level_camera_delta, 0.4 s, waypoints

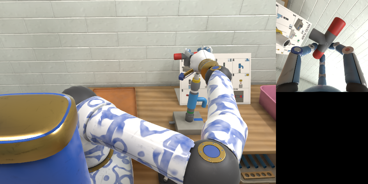R 232 299 747, -2 10 99, -9 -99 10, 33, tips 0 -22 147, 21 14 147, -22 14 146. Base. Camera 1442, -1 54 84, 100 1 0

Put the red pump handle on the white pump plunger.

R548516482510502510485t500520490i491485494m506486495
